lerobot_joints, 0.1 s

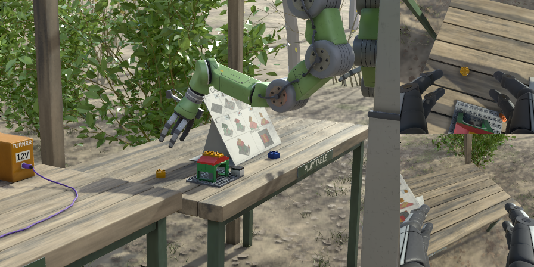R joints 78 -14 49 87 78 -105 75, 354 -618 288, 77 -26 -58, -31 -95 1, 126, tips 18 -74 147, 18 74 147, -18 74 147, -18 -74 147. L joints -3 -19 57 67 17 -94 141, 573 223 136, 44 17 -88, 36 -93 0, 88, tips 18 54 147, 18 -50 147, -18 -50 147, -18 49 147. Torso joints 721. Base. Camera -782 1722 585, 62 -75 -21, -77 -64 0
{"right_j1.pos": 77.6, "right_j2.pos": -14.2, "right_j3.pos": 48.6, "right_j4.pos": 87.0, "right_j5.pos": 77.6, "right_j6.pos": -104.8, "right_j7.pos": 74.9, "right_grip.pos": 100, "right_thumb_x.pos": 18.4, "right_thumb_y.pos": -73.9, "right_thumb_z.pos": 146.7, "right_index_x.pos": 18.4, "right_index_y.pos": 73.7, "right_index_z.pos": 146.7, "right_middle_x.pos": -18.4, "right_middle_y.pos": 73.7, "right_middle_z.pos": 146.7, "right_ring_x.pos": -18.4, "right_ring_y.pos": -73.7, "right_ring_z.pos": 146.7, "left_j1.pos": -2.5, "left_j2.pos": -18.9, "left_j3.pos": 56.7, "left_j4.pos": 66.6, "left_j5.pos": 17.0, "left_j6.pos": -93.7, "left_j7.pos": 141.3, "left_grip.pos": 70, "left_thumb_x.pos": 18.3, "left_thumb_y.pos": 53.9, "left_thumb_z.pos": 146.7, "left_index_x.pos": 18.4, "left_index_y.pos": -49.9, "left_index_z.pos": 146.8, "left_middle_x.pos": -18.4, "left_middle_y.pos": -49.8, "left_middle_z.pos": 146.6, "left_ring_x.pos": -18.4, "left_ring_y.pos": 49.2, "left_ring_z.pos": 146.5, "t1.pos": 720.6, "forward.pos": 0.0, "left.pos": 0.0, "turn_left.pos": 0.0}

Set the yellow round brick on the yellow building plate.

{"right_j1.pos": 77.6, "right_j2.pos": -14.2, "right_j3.pos": 48.5, "right_j4.pos": 87.0, "right_j5.pos": 77.6, "right_j6.pos": -104.8, "right_j7.pos": 74.9, "right_grip.pos": 100, "right_thumb_x.pos": 18.4, "right_thumb_y.pos": -73.8, "right_thumb_z.pos": 146.7, "right_index_x.pos": 18.4, "right_index_y.pos": 73.6, "right_index_z.pos": 146.7, "right_middle_x.pos": -18.4, "right_middle_y.pos": 73.6, "right_middle_z.pos": 146.7, "right_ring_x.pos": -18.4, "right_ring_y.pos": -73.6, "right_ring_z.pos": 146.7, "left_j1.pos": -1.5, "left_j2.pos": -10.3, "left_j3.pos": 50.2, "left_j4.pos": 59.0, "left_j5.pos": 10.3, "left_j6.pos": -85.9, "left_j7.pos": 144.6, "left_grip.pos": 56, "left_thumb_x.pos": 18.3, "left_thumb_y.pos": 46.8, "left_thumb_z.pos": 146.7, "left_index_x.pos": 18.4, "left_index_y.pos": -37.9, "left_index_z.pos": 146.8, "left_middle_x.pos": -18.4, "left_middle_y.pos": -37.8, "left_middle_z.pos": 146.7, "left_ring_x.pos": -18.4, "left_ring_y.pos": 37.3, "left_ring_z.pos": 146.5, "t1.pos": 720.6, "forward.pos": 0.1, "left.pos": 0.0, "turn_left.pos": 0.0}
